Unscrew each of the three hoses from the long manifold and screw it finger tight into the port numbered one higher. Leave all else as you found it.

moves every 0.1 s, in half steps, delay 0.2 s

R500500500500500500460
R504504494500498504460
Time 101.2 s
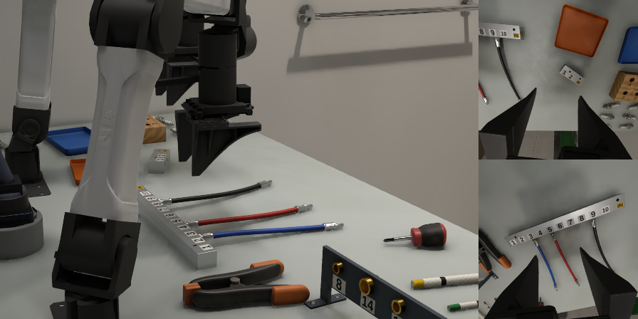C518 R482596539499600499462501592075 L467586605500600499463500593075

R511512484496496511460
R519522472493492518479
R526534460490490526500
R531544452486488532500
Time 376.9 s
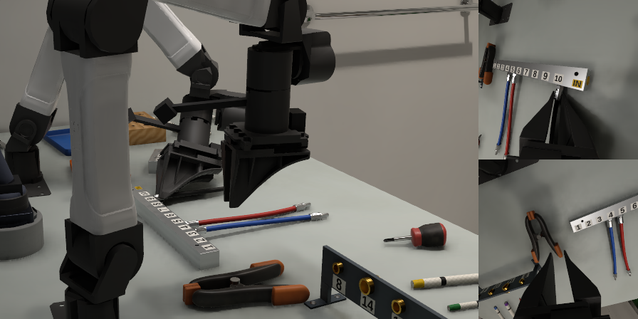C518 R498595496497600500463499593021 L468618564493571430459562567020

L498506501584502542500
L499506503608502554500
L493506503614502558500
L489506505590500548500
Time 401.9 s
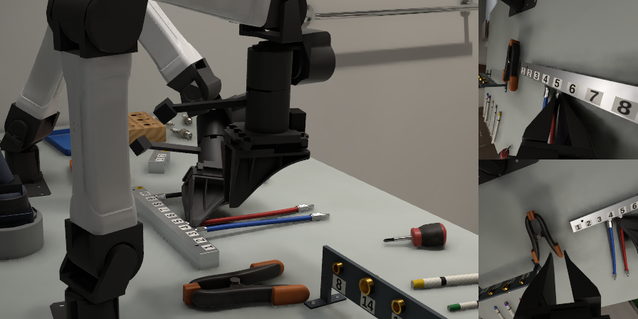C518 R498595496497600500463499593021 L482618533505571430462566565010

L493518503586500548500
L493514503566500537500
L493510503541500524510
L498496501517500510509
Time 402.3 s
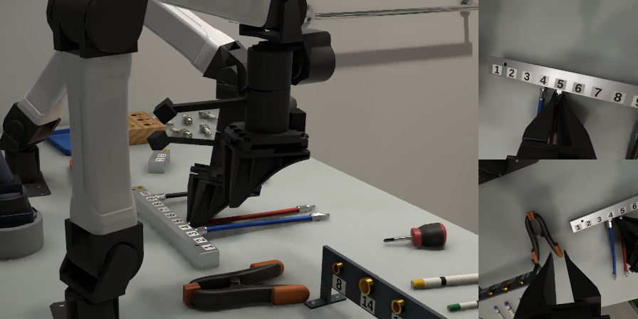C518 R498595496497600500463499593021 L482619534481594472451515586010

L502484499497500499500
L505486496471500482500
L503490497443500468500
L503488501423498457500
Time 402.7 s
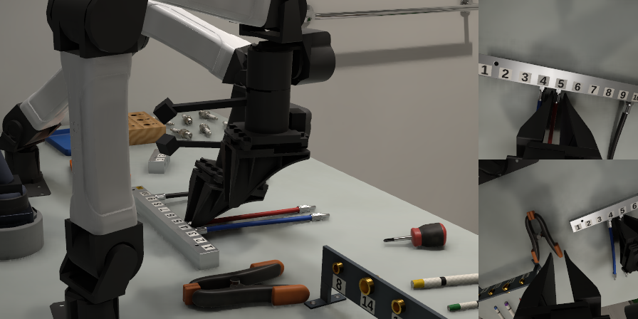C518 R498595496497600500463499593021 L482618534472595487450497587019

L505486502414498452500
L505486502413498450500
L499488503419500454500
L495488504437502466500
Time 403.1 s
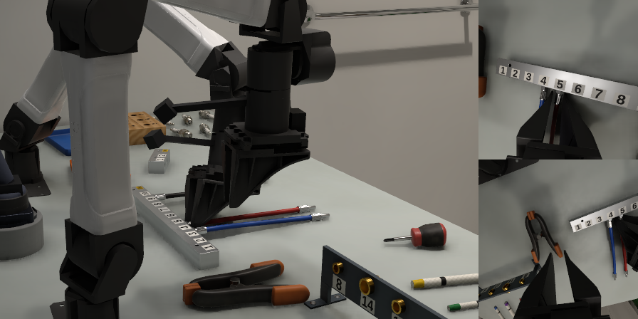C518 R498595496497600500463499593021 L483618534492587452453539579019

L494490502462502477487
L496500502484502489500
L496512500504500500500
L496516502533500516500
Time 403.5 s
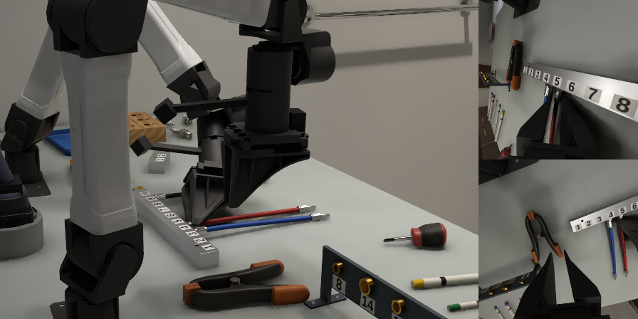C518 R498595496497600500463499593021 L483617534508563423465574557011

L496516502559500531500
L494516502579500542500
L493516503588500547500
L493514503589500549500
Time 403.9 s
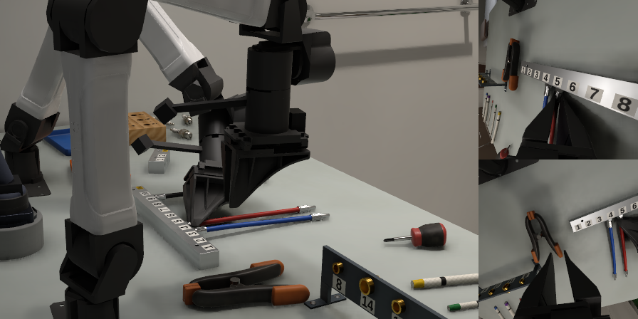C518 R498595496497600500463499593021 L483617533504572431461565565010

L493512503583500547500
L491510504563500536500
L493508503541500524510
L496498502517500510509
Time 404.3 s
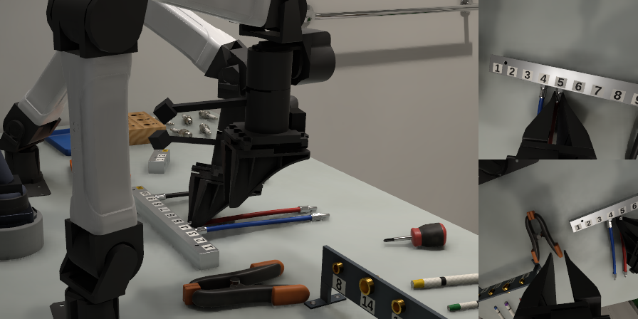C518 R498595496497600500463499593021 L483618534481594472450515586010

L501488497497500499500
L502490495471500484500
L501490493443500468500
L500486500425500456500
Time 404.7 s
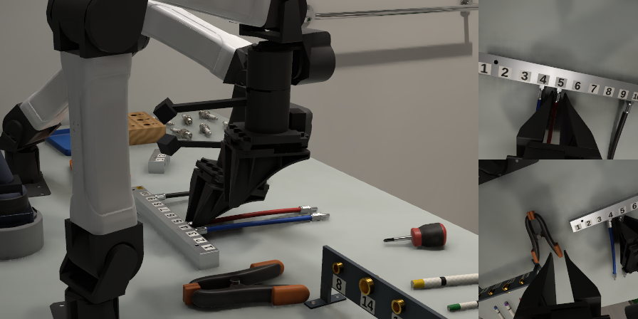C518 R498595496497600500463499593021 L482618535472595487450498586019

L503482501416498451500
L503484501414498452500
L496486502420500456500
L493488503437502466500
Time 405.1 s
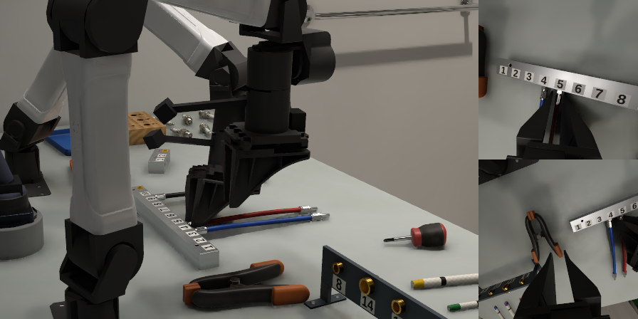C518 R498595496497600500463499593021 L483618534492587452453540579019

L493488503462502477487
L496498502485502491500
L496510502505500502500
L497514503530500515500
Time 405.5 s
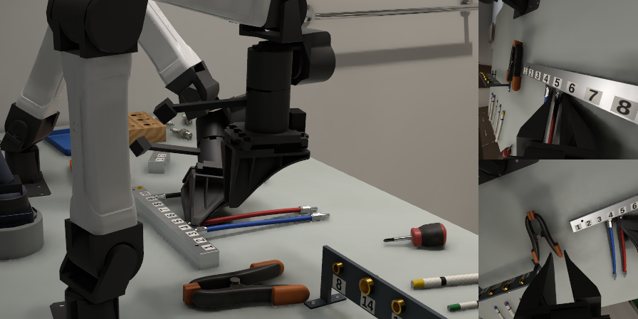C518 R498595496497600500463499593021 L483617534508563423465574557013

L498516505557500530500
L498516505577500543500
L496514506588500547500
L496514506590500548500
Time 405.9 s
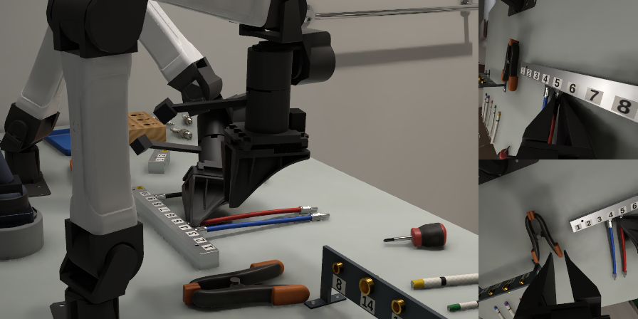C518 R498595496497600500463499593021 L483618533504572431461565565010

L496512506585500546500
L496510506565500535500
L497508503542500521510
L500496500517500508509
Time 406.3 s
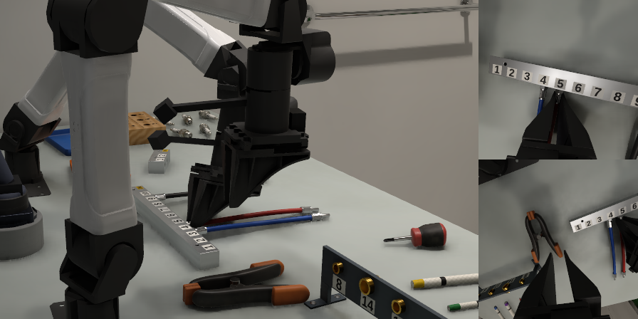C518 R498595496497600500463499593021 L482619534480594472450515585010

L505484496497500497500
L504488494470500485500
L503490497443500470500
L500488500425498456500
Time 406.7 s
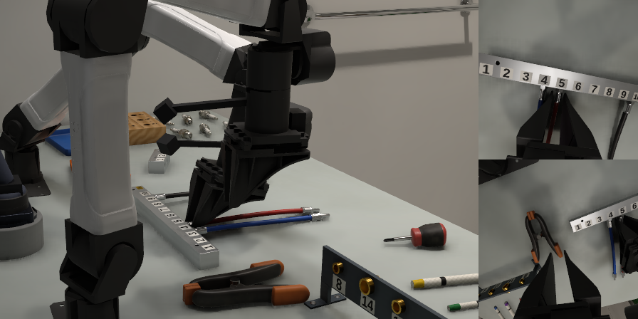C518 R498595496497600500463499593021 L482618534473595487450498586019

L504486500416498451500
L502486499413500450500
L498486501419502454500
L493488503440502467500
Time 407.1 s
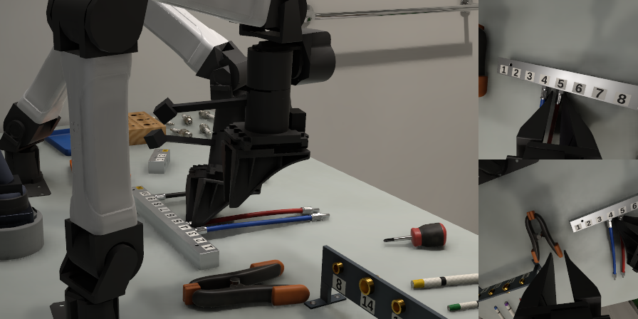C518 R498595496497600500463499593021 L483618534492587452453540579019

L493488505460502478487
hold
hold
hold
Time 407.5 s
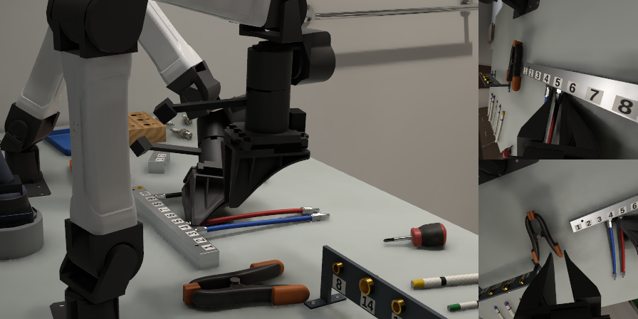C518 R498595496497600500463499593021 L483617534508563423465574557011

L496490502497500497500
hold
hold
L497502499503500501500
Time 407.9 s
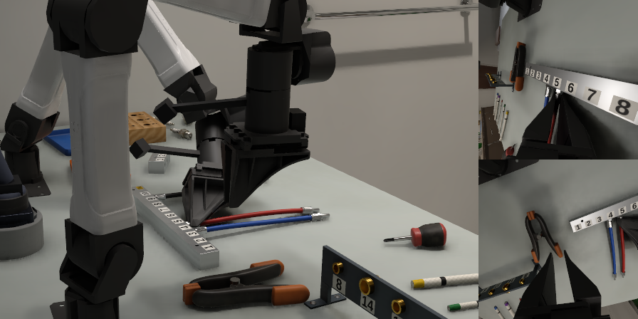C518 R498595496497600500463499593021 L483617534509561421467577555010

L496514495511500506500
L497518497534500518500
L496520502560500533500
L494520502580500544500
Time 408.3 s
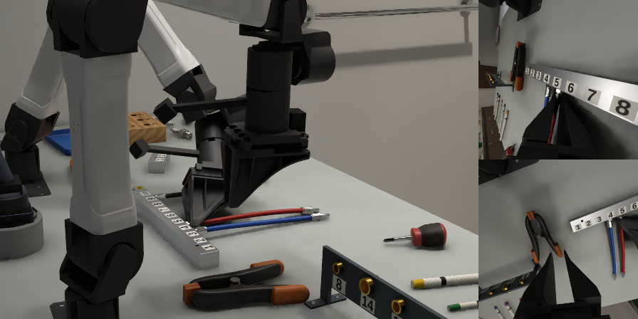C518 R498595496497600500463499593021 L483617533508562422466575557010

L494518502588500547500
L495516504590500548500
L493514505585500546500
L493512505565500535500
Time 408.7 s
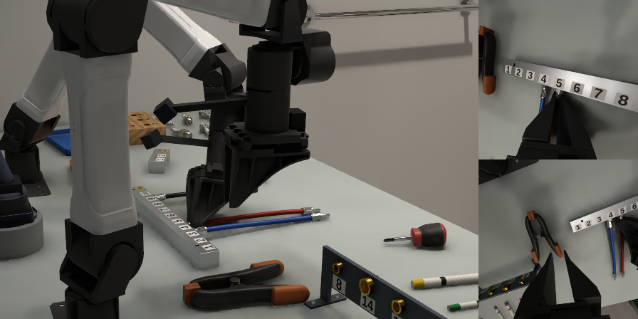C518 R498595496497600500463499593021 L483618533490589455453536581010

L495510504543500523510
L500498504517500510509
L503486503497500499500
L504488498470500485500
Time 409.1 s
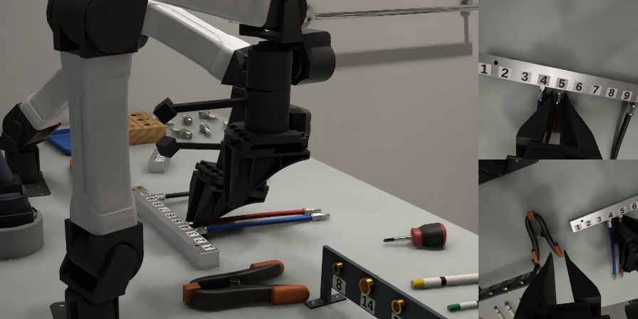C518 R498595496497600500463499593021 L482619534473595487450497587020

L504490498443500468500
L503486503425498456500
L505482502415498449500
L504482500413498450500
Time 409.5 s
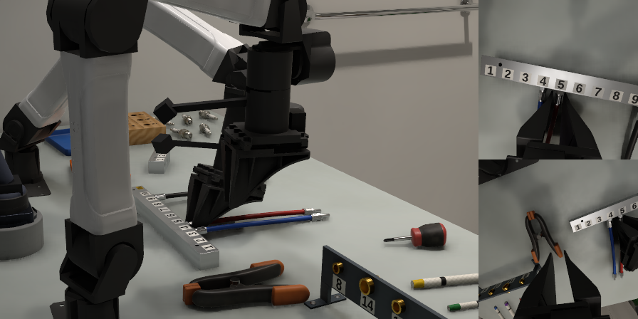C518 R498595496497600500463499593021 L482619534481593469451518585019

L498486501420500456500
L493488503438502468500
L493490503463502479487
L494500502485502491500
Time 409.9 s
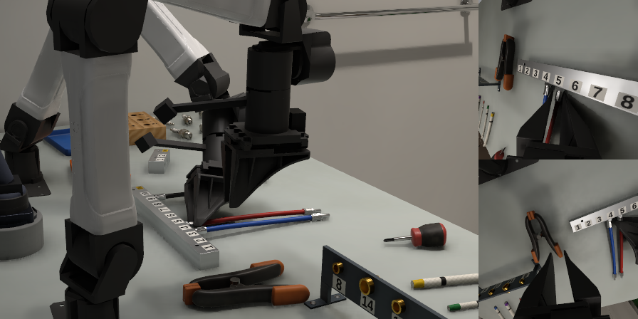C518 R498595496497600500463499593021 L484617534506570428462568563019

L497512499504502500500
L496518502531500517500
L494518502559500531500
L493518505579500542500
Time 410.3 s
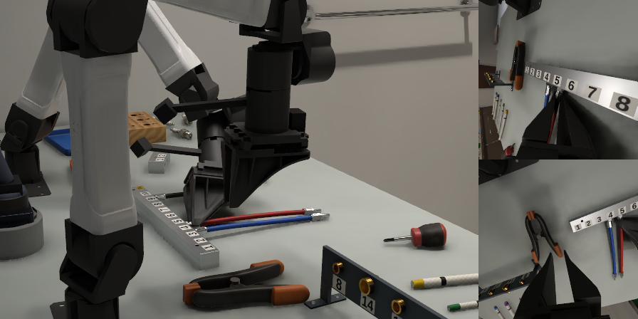C518 R498595496497600500463499593021 L483617534508563423466575557010

L492518506588500547500
L492516506589500549500
L491514504586500548500
L491512504566500537500
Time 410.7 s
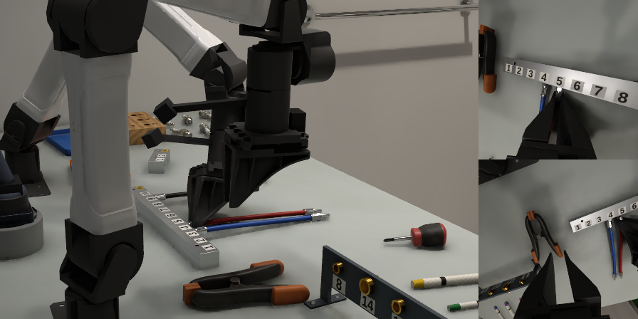C518 R498595496497600500463499593021 L483618534491589455453536581010

L491510504541500524510
L496500502517500510509
L500488500497500499500
L502490495470500485500
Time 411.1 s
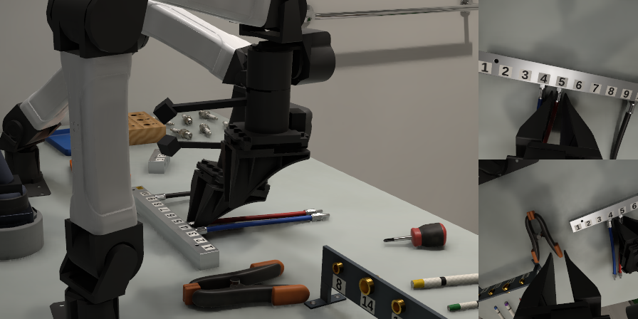C518 R498595496497600500463499593021 L482619535473595487450498587019

L502492495443500470500
L500488500425498456500
L503482503416498451500
L503482501413498450500
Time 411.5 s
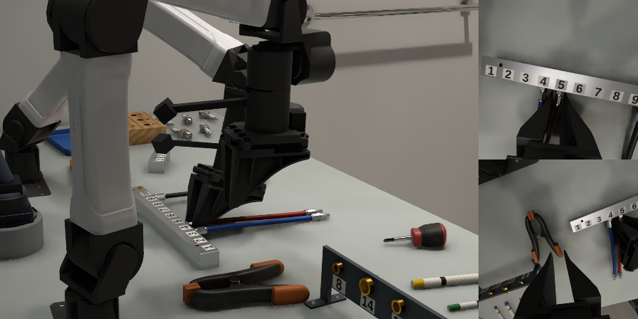C518 R498595496497600500463499593021 L482619534481593469451518585019

L498486501419500454500
L493488503439502465500
L493490503462502477487
L494502502485502491500
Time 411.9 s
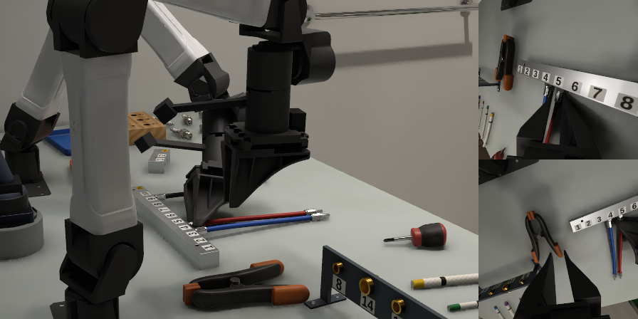C518 R498595496497600500463499593021 L484617534506570429462568563019

L496512500503500501500
L494518502531500517500
L493518503559500531500
L493518503580500544500
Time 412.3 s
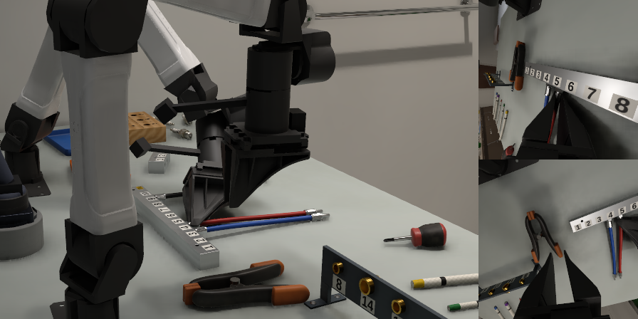C518 R498595496497600500463499593021 L483617534508562422466575557010

L493518503589500549500
L493516503589500551500
L492516506585500546500
L492514506566500537500
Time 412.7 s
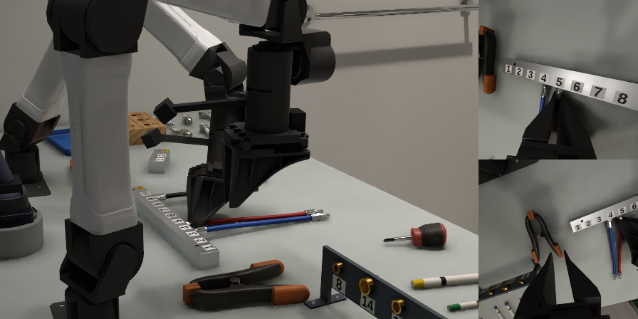C518 R498595496497600500463499593021 L483618534490589455453536581010

L493510503543500523510
L496500502517498510509
L498488501498498501500
L501490497471500484500
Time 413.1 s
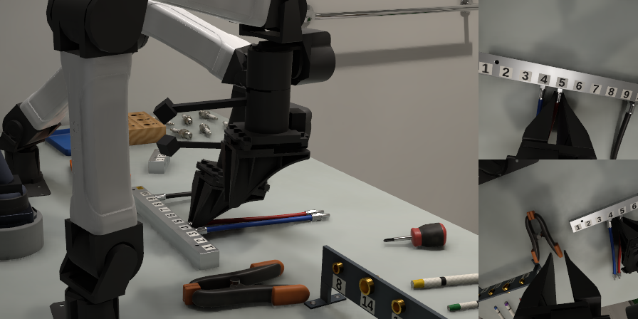C518 R498595496497600500463499593021 L482618534473595487450498587019

L503490497443500470500
L503488501423500457500
L505484502416498451500
L503484501413498450500
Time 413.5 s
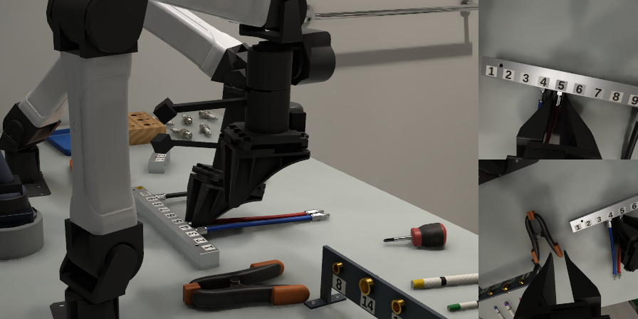C518 R498595496497600500463499593021 L482619534481593469451518585019

L498484501419500454500
L494486502437502466500
L494486502462502477487
L496488502479502487500
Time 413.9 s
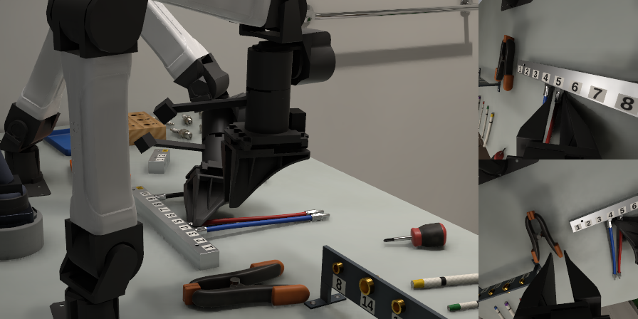C518 R498595496497600500463499593021 L484617534506570428462568563019

hold
hold
hold
hold
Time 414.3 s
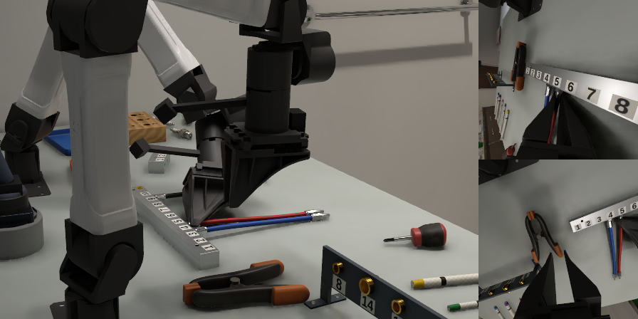C518 R498595496497600500463499593021 L483617534509560421467577555010

L497502499503500501500
L497514497511500506500
L497518499534500518500
L496518502562500532500
L494518502580500544500
L493518503588500547500
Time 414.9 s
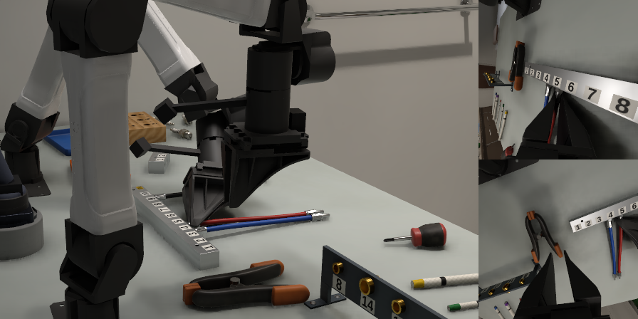C518 R498595496497600500463499593021 L483617533507565424465573559010

L493516503589500549500
L493514503585500546500
L493512503566500537500
L492508501543500523510
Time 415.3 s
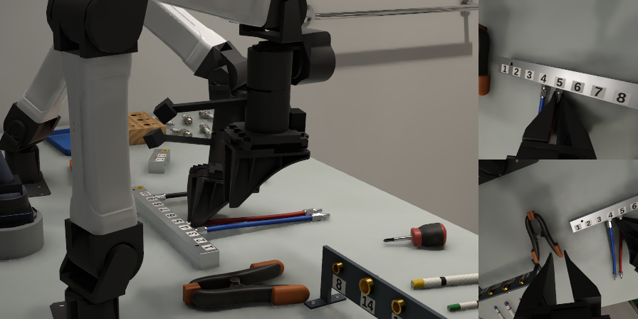C518 R498595496497600500463499593021 L483618534487591461452529583010

L496496502517498510509
L501486502497498499500
L504490498470500485500
L503492497443500468500
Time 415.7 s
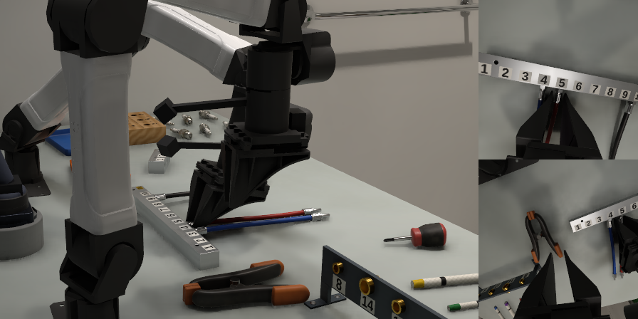C518 R498595496497600500463499593021 L482618534473595487450497587019

L503486501423498457500
L503482501416498451500
L503484501413500450500
L497488503419500454500
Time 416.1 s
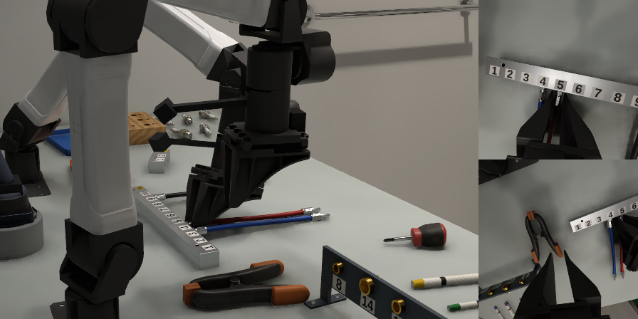C518 R498595496497600500463499593021 L482618534485592463451525583019

L495490504437502466500
L493490505463502479487
L496502502485502491500
L496514500506500499500
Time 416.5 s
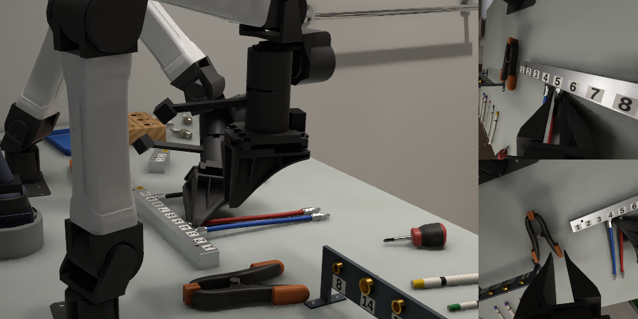C518 R498595496497600500463499593021 L483617534507567426463571560019

L496518502532500514500
L494520502559500531500
L494520502581500541500
L493518503590500548500
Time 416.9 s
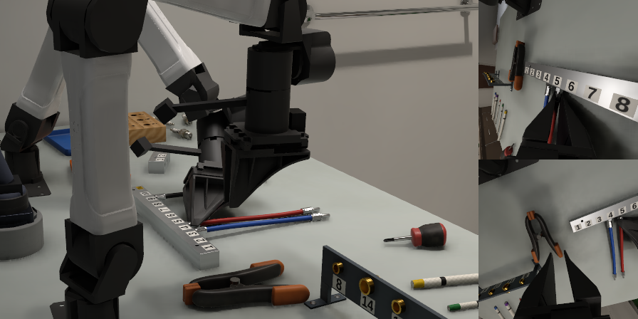C518 R498595496497600500463499593021 L483617534507565424465573559010

L493518503590500548500
L493516503583500547500
L490514502563500536500
L492510501541500524510
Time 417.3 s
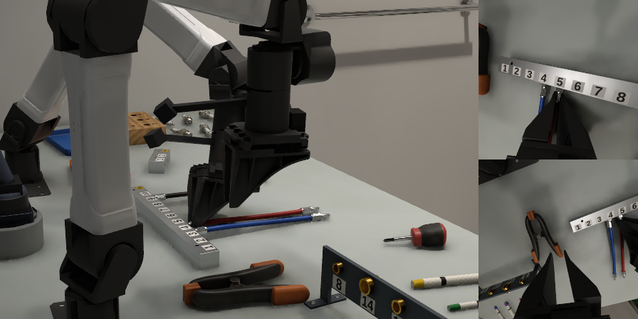C518 R498595496497600500463499593021 L483618534487591461452528583010

L494500501517500510509
L500490500497500499500
L501490497471500484500
L500490496445500469500
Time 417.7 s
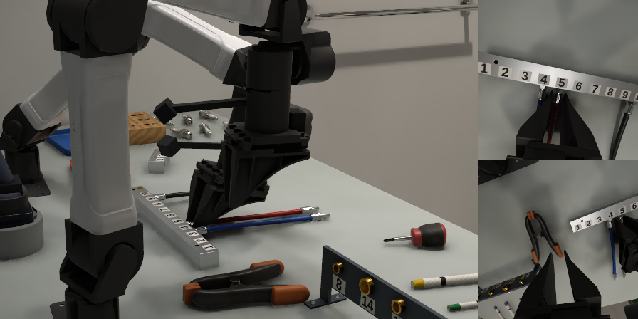C518 R498595496497600500463499593021 L482618534472595487450497586019

L500486500425500458500
L505484502416498451500
L505486502413498450500
L499488503419500454500
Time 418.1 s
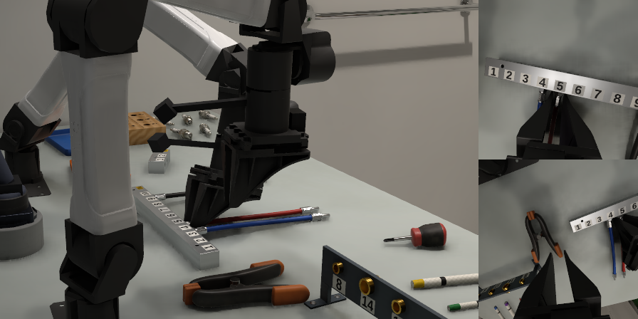C518 R498595496497600500463499593021 L482619534484592464451525584019

L496488502437502466500
L496492502459502476487
L500504500484502489500
L498516501506500499500
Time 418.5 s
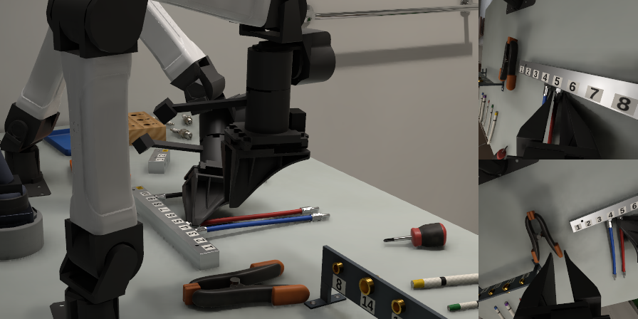C518 R498595496497600500463499593021 L483617534506567426463570560019

L498518501533500516500
L496520502561500530500
L493520503582500543500
L491518504588500547500
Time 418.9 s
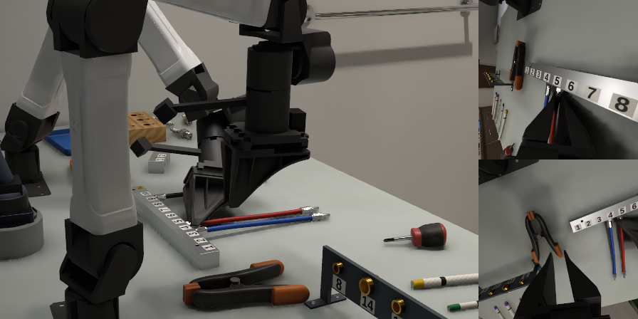C518 R498595496497600500463499593021 L483617534507564424465573558010

L491518504589500549500
L491516504586500548500
L491514504567500539500
L491510504543500525510
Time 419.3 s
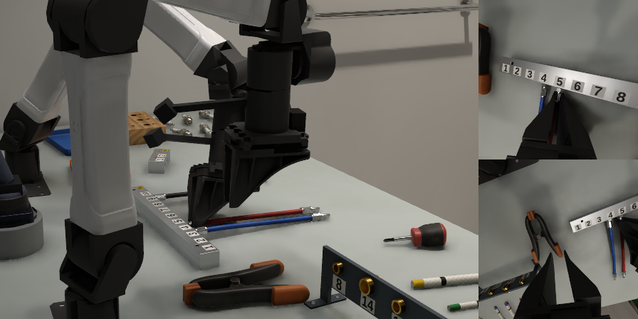C518 R498595496497600500463499593021 L483618534488591460452530583010

L494498502518500512509
L499488498497500499500
L501490493471500482500
L499492494445500467500
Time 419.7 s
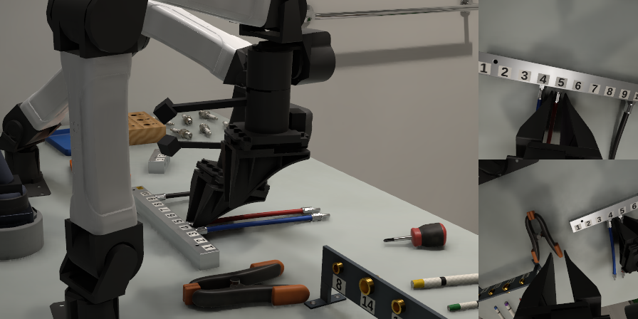C518 R498595496497600500463499593021 L482618535472595487450497587019

L498488501425500456500
L503484503416498451500
L505484502414498452500
L499486503417500455500
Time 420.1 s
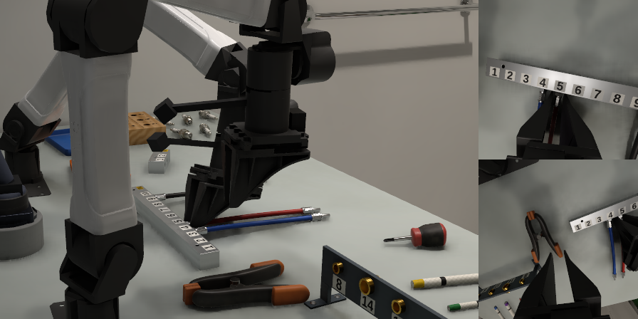C518 R498595496497600500463499593021 L482618534485592463451525584019

L494488502437502466500
L493488503460502478487
hold
hold
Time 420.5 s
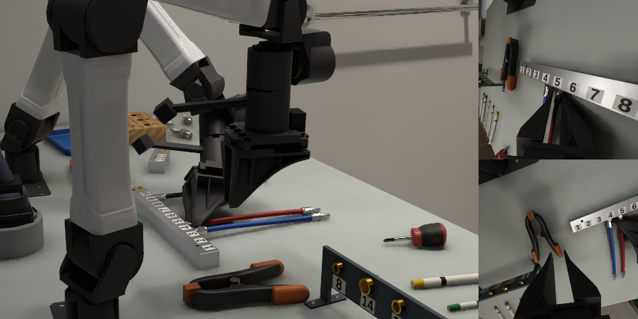C518 R498595496497600500463499593021 L483617534507567426463571560019

hold
hold
hold
L496502500503500501500
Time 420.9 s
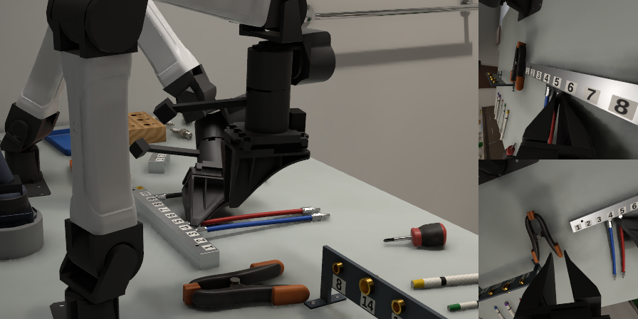C518 R498595496497600500463499593021 L483617534509561421467577555010

L495512498511500506500
L495516498534500518500
L494518501560500533500
L492520501580500544500
L490518502588500547500
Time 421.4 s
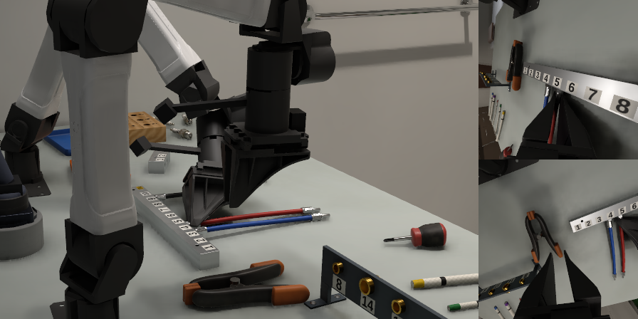C518 R498595496497600500463499593021 L483617533506568427463569562010

L490518502589500549500
L490516502584500549500
L490514502564500538500
L489510500543500525510
